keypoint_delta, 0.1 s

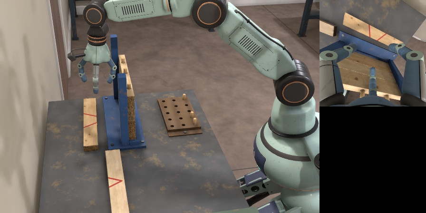R -210 693 1181, -8 100 -2, -7 2 100, 83, tips 0 -50 146, 43 25 146, -42 24 147. Base. Camera 876, 1 56 83, 100 -1 0

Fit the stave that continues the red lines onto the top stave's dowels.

R493518498458496500533504500t500500500i500500500m500500500 B500500500
